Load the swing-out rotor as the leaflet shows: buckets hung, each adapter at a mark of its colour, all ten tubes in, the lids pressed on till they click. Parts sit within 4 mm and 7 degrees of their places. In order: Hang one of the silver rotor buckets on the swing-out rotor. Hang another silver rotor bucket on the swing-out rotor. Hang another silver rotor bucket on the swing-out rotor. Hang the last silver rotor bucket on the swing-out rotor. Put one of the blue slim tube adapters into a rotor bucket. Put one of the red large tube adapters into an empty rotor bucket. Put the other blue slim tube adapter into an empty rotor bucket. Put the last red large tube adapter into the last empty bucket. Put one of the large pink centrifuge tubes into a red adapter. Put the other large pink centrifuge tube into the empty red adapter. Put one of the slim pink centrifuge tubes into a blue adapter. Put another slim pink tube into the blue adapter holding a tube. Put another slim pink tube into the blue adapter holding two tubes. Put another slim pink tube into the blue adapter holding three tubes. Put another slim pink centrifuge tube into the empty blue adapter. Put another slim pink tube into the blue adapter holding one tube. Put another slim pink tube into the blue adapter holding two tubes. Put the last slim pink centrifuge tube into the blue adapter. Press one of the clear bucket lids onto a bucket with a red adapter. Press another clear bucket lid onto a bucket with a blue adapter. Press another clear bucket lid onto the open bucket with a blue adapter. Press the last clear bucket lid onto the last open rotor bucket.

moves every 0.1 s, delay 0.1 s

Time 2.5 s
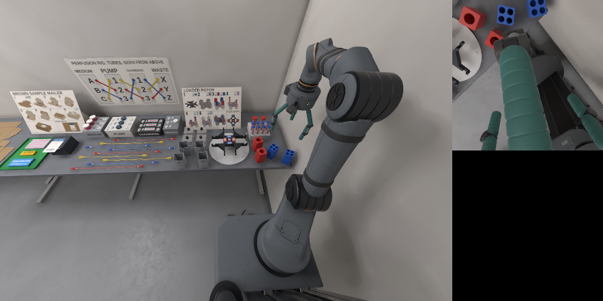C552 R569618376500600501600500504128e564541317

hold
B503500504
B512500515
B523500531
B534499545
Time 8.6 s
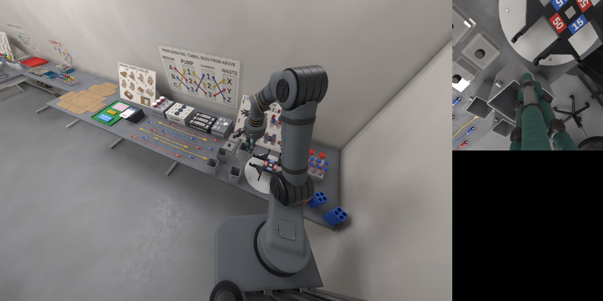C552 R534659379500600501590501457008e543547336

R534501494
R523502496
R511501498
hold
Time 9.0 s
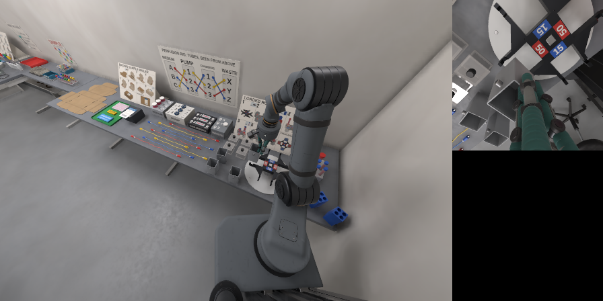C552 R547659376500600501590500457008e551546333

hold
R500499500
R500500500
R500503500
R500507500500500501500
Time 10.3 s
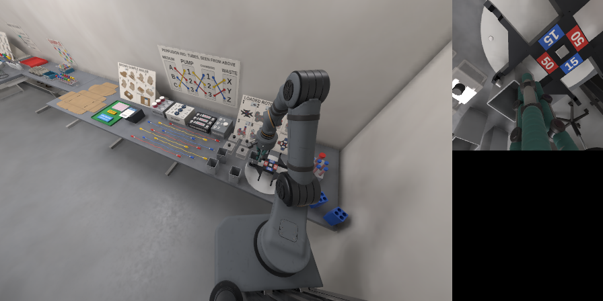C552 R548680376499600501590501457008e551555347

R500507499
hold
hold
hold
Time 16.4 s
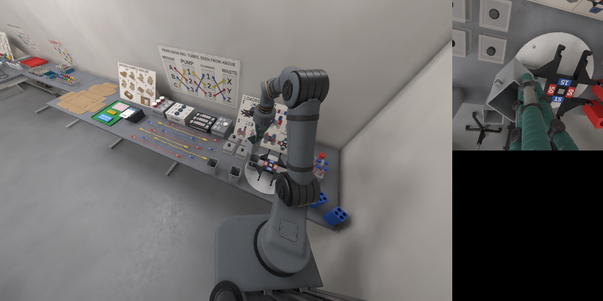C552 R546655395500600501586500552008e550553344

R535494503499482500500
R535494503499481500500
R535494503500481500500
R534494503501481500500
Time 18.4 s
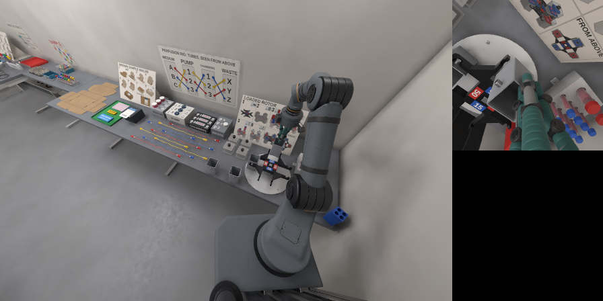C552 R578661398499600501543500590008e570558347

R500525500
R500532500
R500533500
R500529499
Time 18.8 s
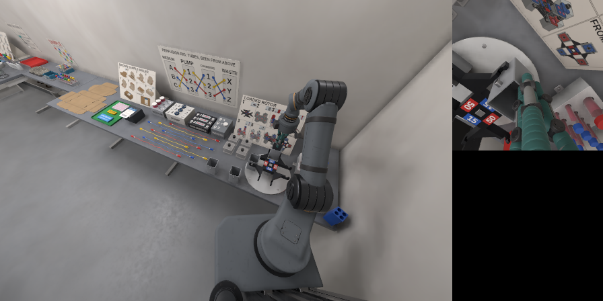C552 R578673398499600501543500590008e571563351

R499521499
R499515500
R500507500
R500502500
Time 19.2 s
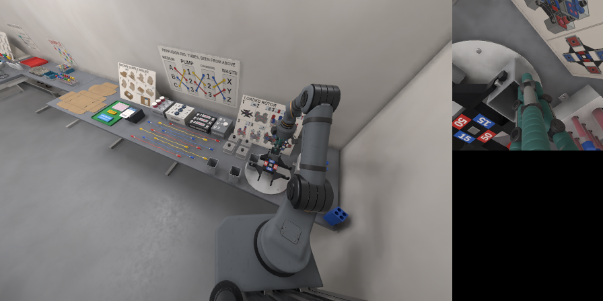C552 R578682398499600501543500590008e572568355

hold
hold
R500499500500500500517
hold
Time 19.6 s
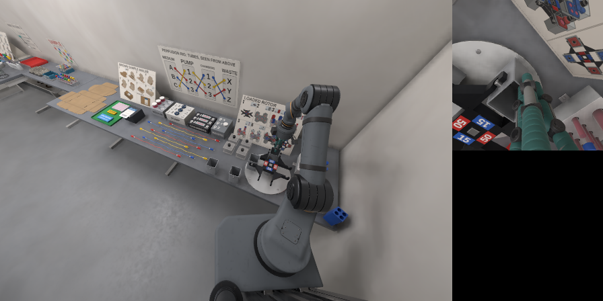C552 R578682398499600501543500590008e572569355

hold
hold
hold
hold
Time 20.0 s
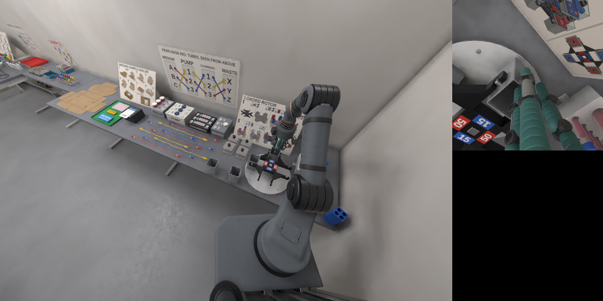C552 R578682398499600501543500590025e572568355

R500495500
R500485500
R497474499
R493464498
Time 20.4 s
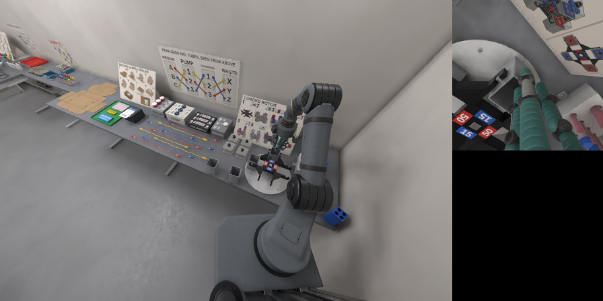C552 R578678398499600501543500590025e572567354

R483466496499498500500
R469478493499494500500
R458491491499492499500
R451500490500491499500
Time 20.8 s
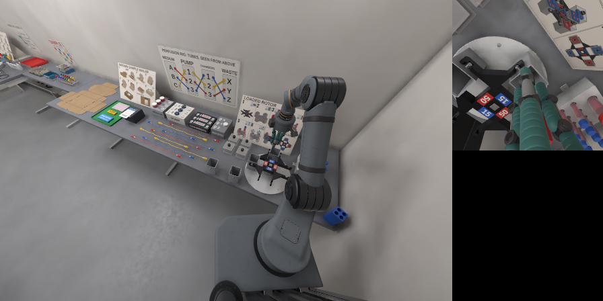C552 R568666396499600501538500593025e566559348

R449504489500491500500
R450505488500492500500
R449505489500492500500e473501498
R449506489499491500500e473502499
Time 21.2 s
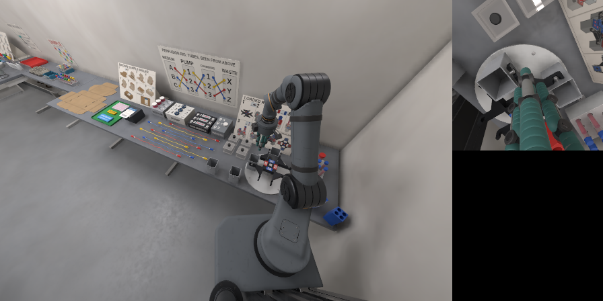C552 R546668391500600501526499597025e554556347

R450506489499491500500
R449506490500492501500
R449505489500492501500
R449505489500492500500
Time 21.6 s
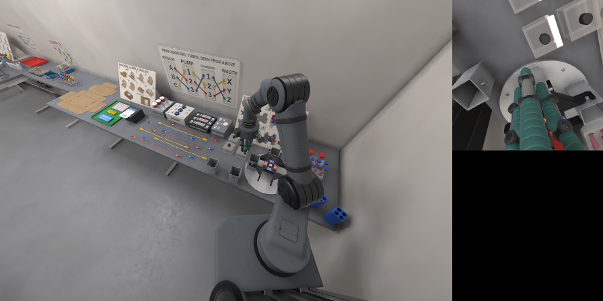C552 R524670387500600501513499599025e541557346

R450505489500491500500
R449506490500491500500
R449506490500492500500
R449505489500492500500
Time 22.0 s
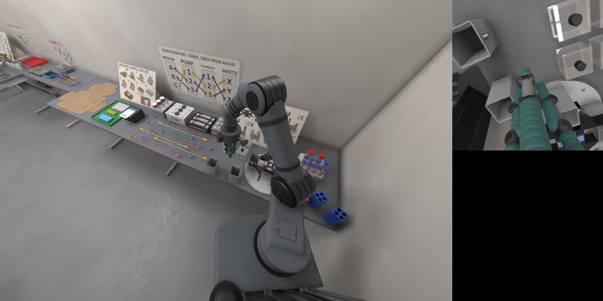C552 R502673382501600501500499600025e526558346

R450505489500491501500
R451505490501491501500
R458505491501493500500
R468503493500495500500
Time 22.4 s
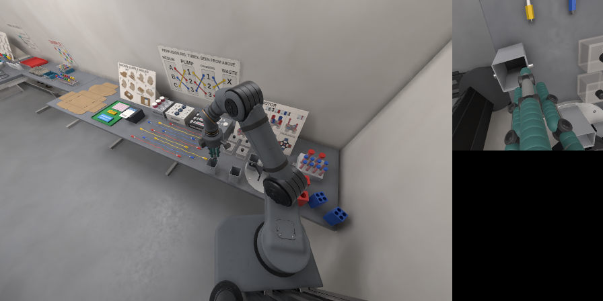C552 R480675378500600501488499599025e511562344

R482502497
R493501500500499501500
hold
hold
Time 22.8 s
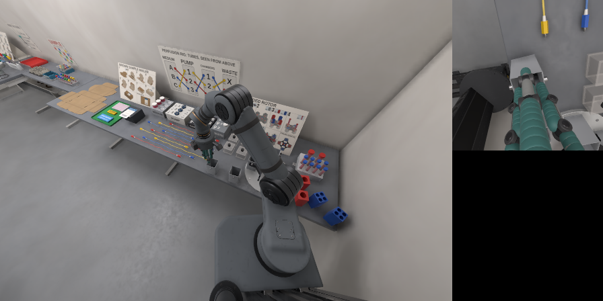C552 R473676376501600501484499599025e504564344

hold
R499509500
R498519500
R498523500
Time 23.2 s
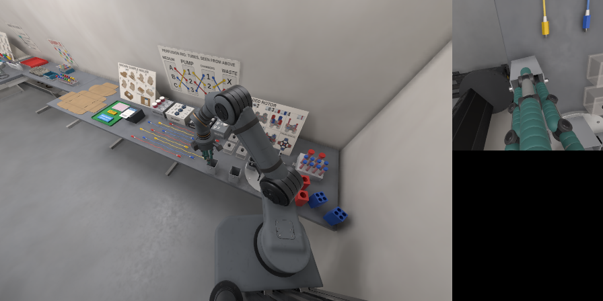C552 R473678377500600501484499599025e504565344

R498521500501500501475
R500513500
R501506500500500500500
hold
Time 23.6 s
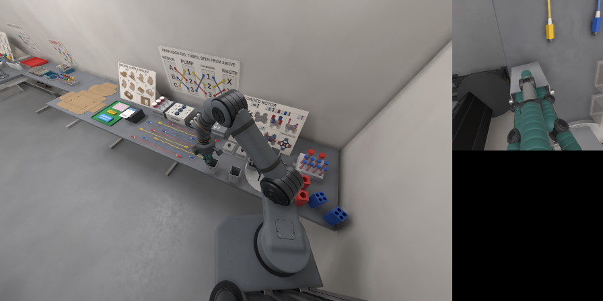C552 R473686376500600502484498599013e501569347

hold
R499489500
R500477500
R502465499
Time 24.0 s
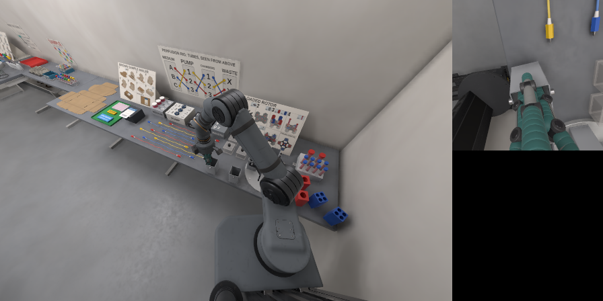C552 R473683376500600501484499599008e502569346

R505458498
R511459496500502500500
R517465495500505500500
R520476494499511500500
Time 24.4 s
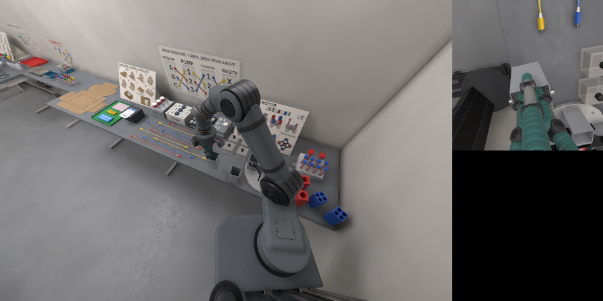C552 R476666375499600502486498599008e508559341

R522485493499516499500
R525491493500518499500
R527494492500519500500
R530496491500519500500
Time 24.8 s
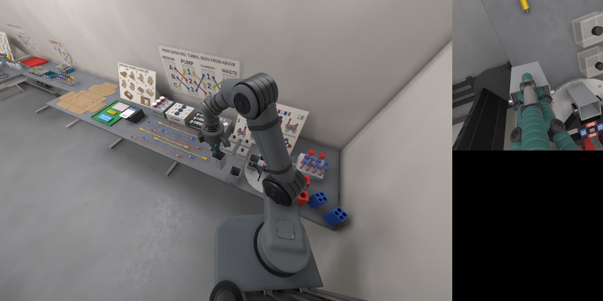C552 R486660372500600502509498600008e517552336

R532498490499519499500
R533499490499519499500
R532500490499518500500
R533499490499518500500
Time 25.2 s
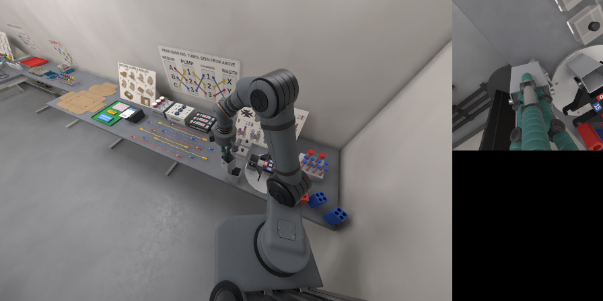C552 R500660368500600501537499593008e526548332

R533499490500519499500
R533499491500519499500
R533499490499519499500
R533499490499519500500
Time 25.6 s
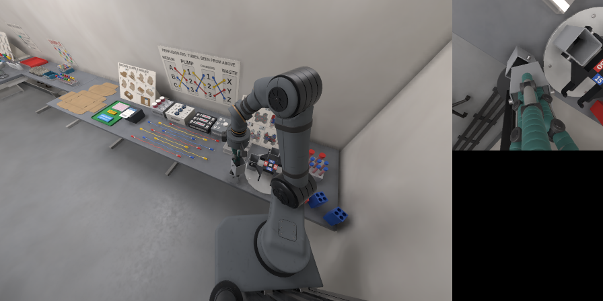C552 R514660364500600501561499579008e536545328

R533500490500519500500
R533499490500518500500
R532499490499519499500
R532499490499519499500
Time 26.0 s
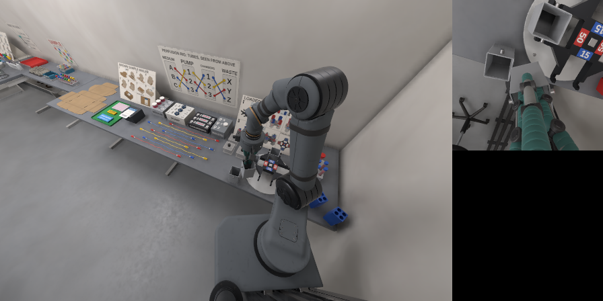C552 R528660360500600501581500559008e545543323

R532499490500519499500
R533499490500518500500
R533499490499518500500
R532499491499518500500e522501489
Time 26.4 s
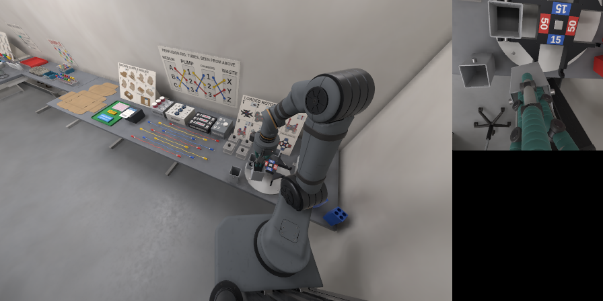C552 R543659356500600501594500533008e553541319

R530500492500518499500e523502489
R524500492500514499500e519501491
R517499494500510500500e513500494
R508499498e507500496
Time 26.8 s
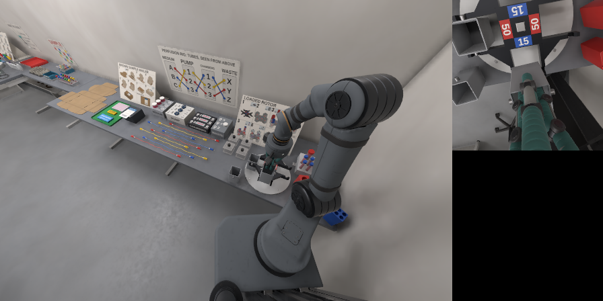C552 R554659352501600500599499510008e561542314

hold
hold
hold
hold
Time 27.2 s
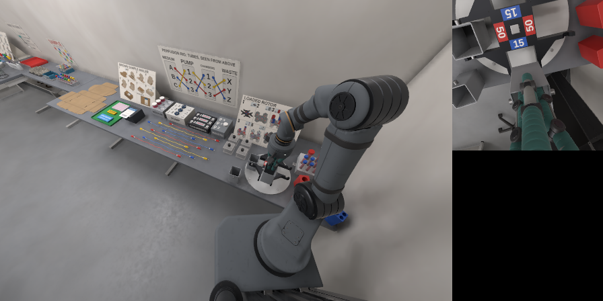C552 R556659352501600500600499508008e563542313

R499503500500501500500
R498508500
R498513500
R499517500e501508512
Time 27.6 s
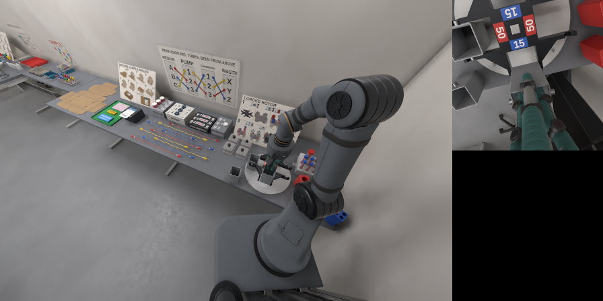C552 R555662352501600501600499507008e563542315

R500525499e502514516
R501532499e499518521
R500532500e496517523
R499528501e496517520
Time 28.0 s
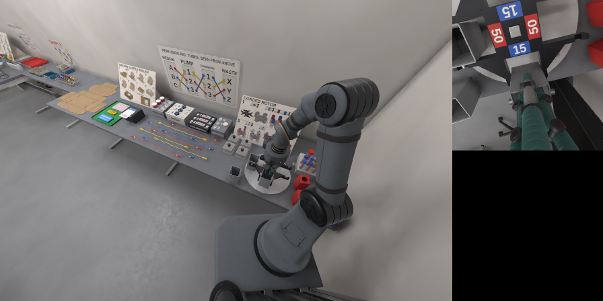C552 R555674352501600500600499507008e562548323

R500522500e496513517
R500515499
R500508499
R500502500
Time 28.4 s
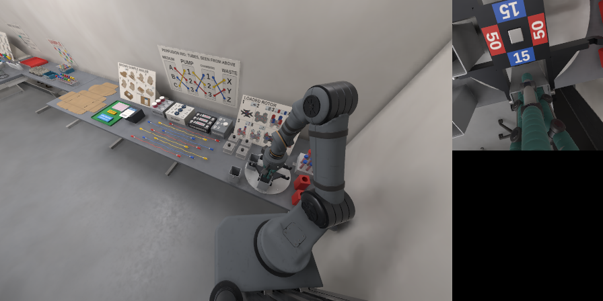C552 R555682352501600500600499507008e560554330

hold
hold
R500500500500500500517
hold
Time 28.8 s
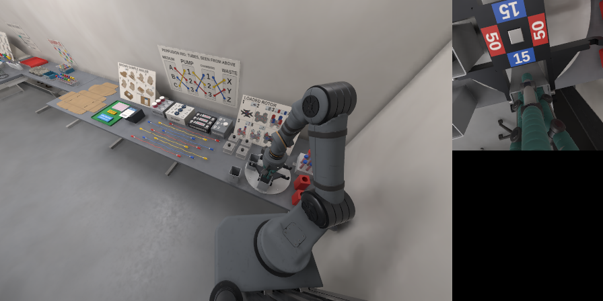C552 R555683352501600501600499507008e560554331

hold
hold
hold
hold
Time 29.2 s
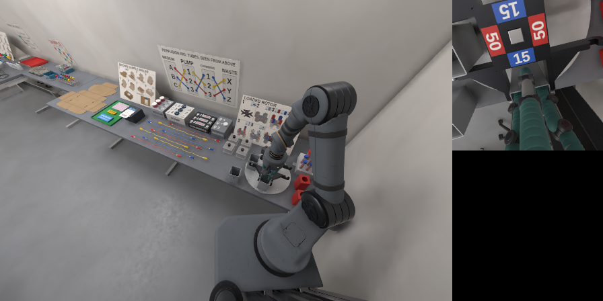C552 R555683352501600501600499507025e560554331

R500498500
R500490500
R499479500
R495469500
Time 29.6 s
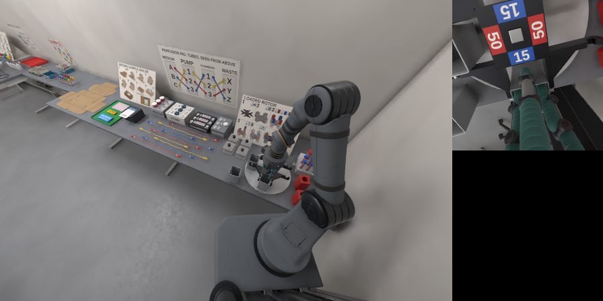C552 R555680352501600501600499507025e560553329

R490465501500501500500
R480475503500507500500
R470490505500513500500
R459504507500516500500
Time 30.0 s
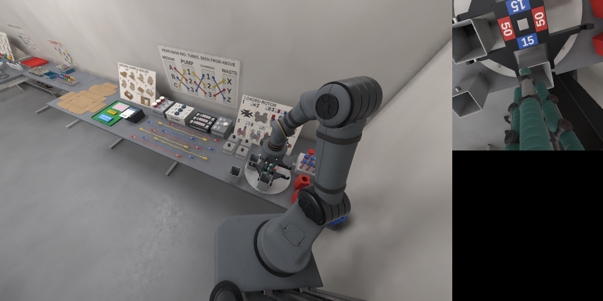C552 R548668353500600501600500500025e560546320

R452512508500517500500
R450514508500517500500
R452514507500517501500
R462511506500514501500
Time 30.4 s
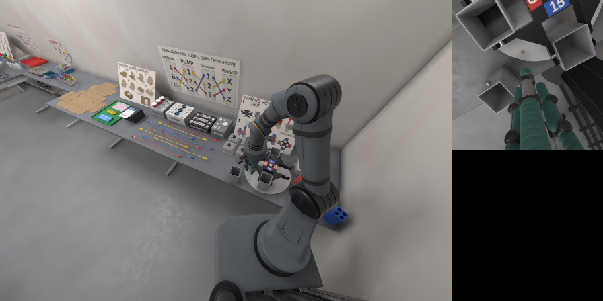C552 R528672356501600501597499476025e547549327

R475507504501509501500
R488503502501504501500
hold
hold
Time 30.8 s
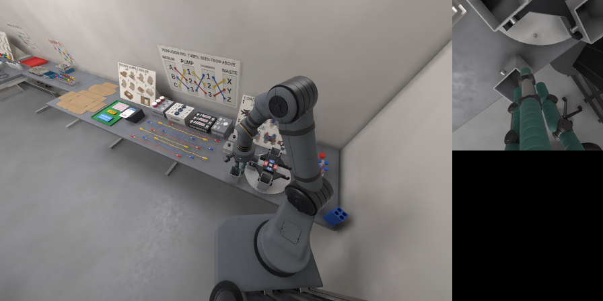C552 R519675357500600501593500465025e538552331

hold
hold
hold
hold
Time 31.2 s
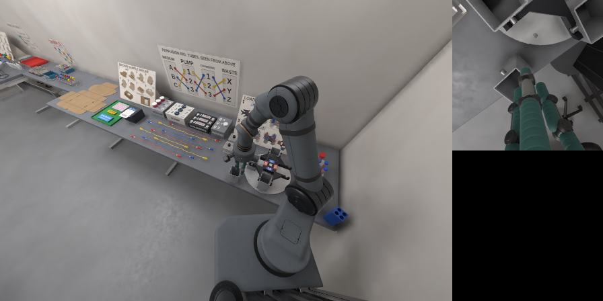C552 R519675357500600501594501465025e538552331

hold
hold
hold
hold
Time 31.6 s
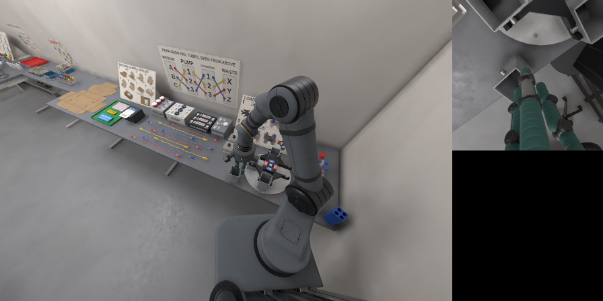C552 R519675357500600501594501465025e538552331

hold
hold
R500510499
R500521499
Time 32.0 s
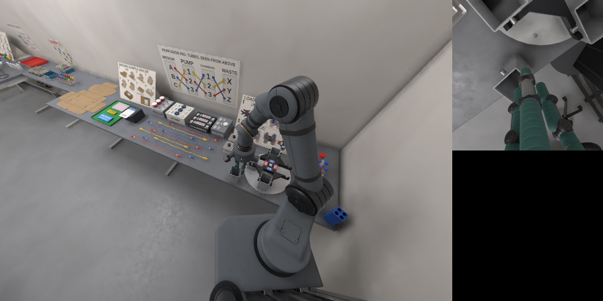C552 R519675358500600501594501465025e538552331

R500525499
R499522499500500500475
R500514499e496512506
R500506500
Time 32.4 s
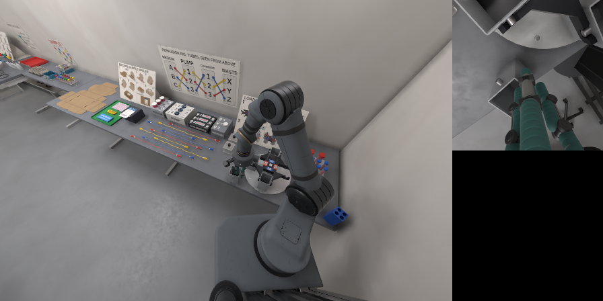C552 R519686357500600501594500465017e534559336

hold
hold
hold
hold
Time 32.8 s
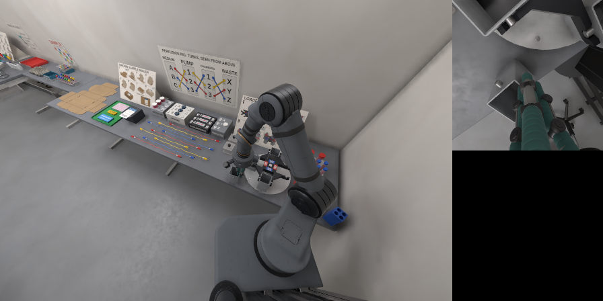C552 R519687357500600501594500465008e534559337

hold
hold
hold
R500489499
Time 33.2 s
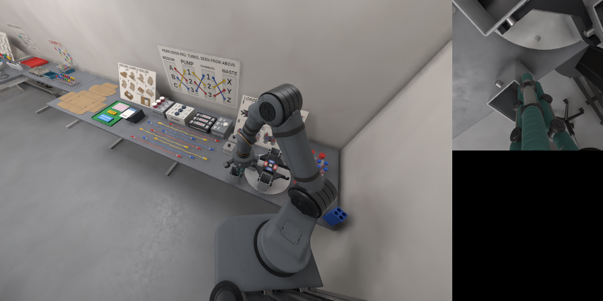C552 R519687357500600501594501465008e534559337

R500477499
R501466500
R504459500
R512457500
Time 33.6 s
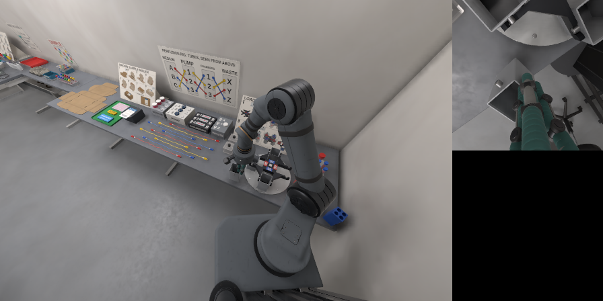C552 R519676357500600501594500465008e537554332

R522461499
R536470499500502500500
R546479498
R552487498499502500500
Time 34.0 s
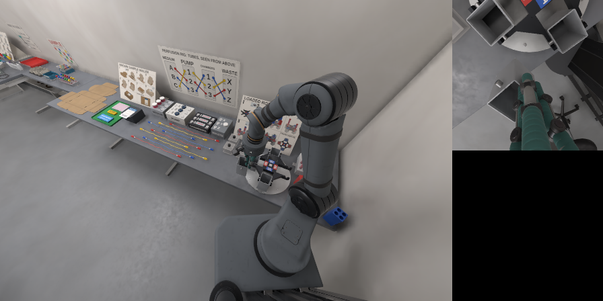C552 R531661356500600501593501464008e550545321

R553492498499502500500
R553495499500503500500
R554496498
R554495498500502499500
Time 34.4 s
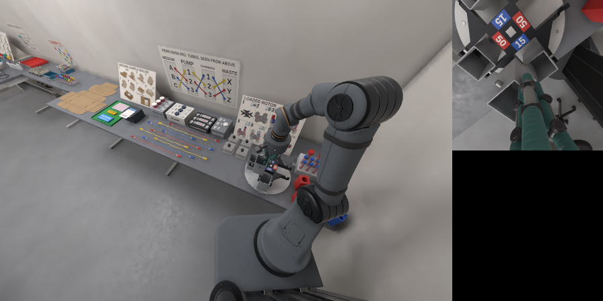C552 R554657356499600501592501461008e563543314

R554495499500502499500
R553495499500502499500
R553495499501502499500e523504491
R548498499501502500500e522505494
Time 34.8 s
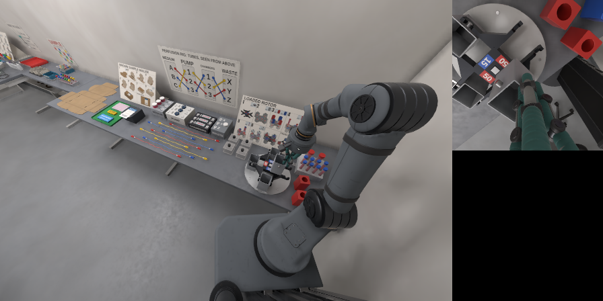C552 R578655355500600500591501458008e574543310

R540502499e519506499
R525510500500501499500
R512515500
R503511500
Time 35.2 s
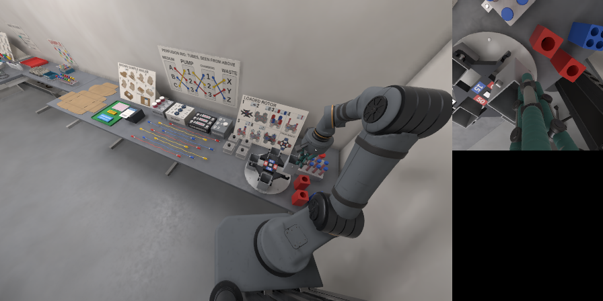C552 R592657355500600501590501456008e582545310

hold
hold
hold
hold
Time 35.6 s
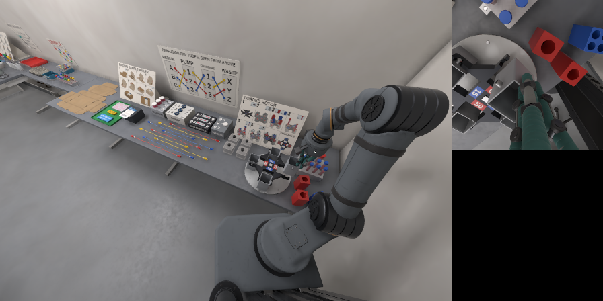C552 R593659354500600501590500456008e582546312

hold
hold
hold
R500503501501500501500
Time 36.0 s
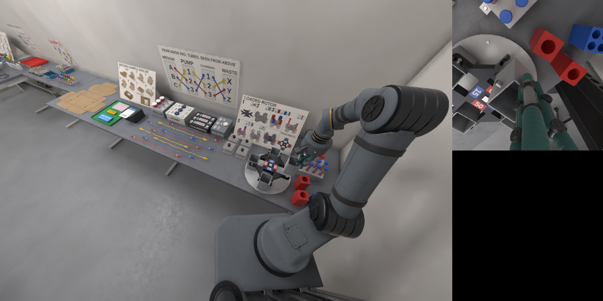C552 R593659354500600501590500456008e582546312

R500507501501499502500
R500512500
R500517500
R500525500
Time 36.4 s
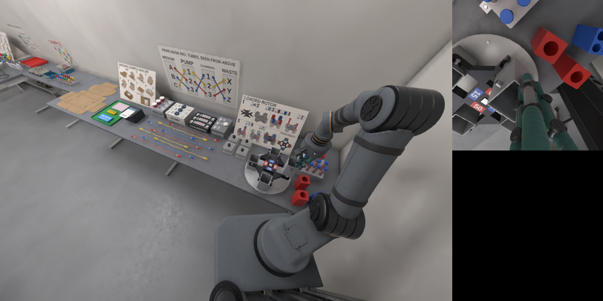C552 R593663355499600502590502457008e584547314

R499532500
R500533500
R500529500
R500522500
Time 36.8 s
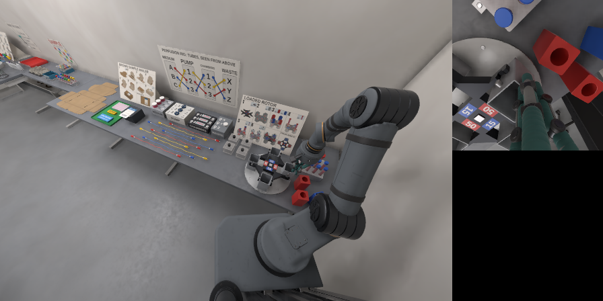C552 R593677355499600501590502457008e586552322

R500515500
R500507500
hold
hold
